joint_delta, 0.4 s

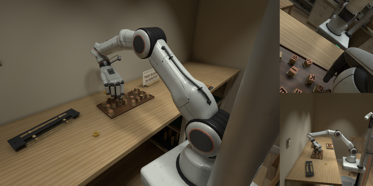R joints -8 43 64 -52 142 131, 595 72 856, 0 0 -100, -100 -3 0, 14, tips 21 42 177, 22 92 178, 9 62 105, -14 57 94, -30 56 84. Torso joints 376. Base. Camera -101 355 1264, 75 -48 -46, -54 -84 -2

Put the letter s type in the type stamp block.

R501506514529460528491t500507499i501492499m499500500r500500499l500500501 B500500500
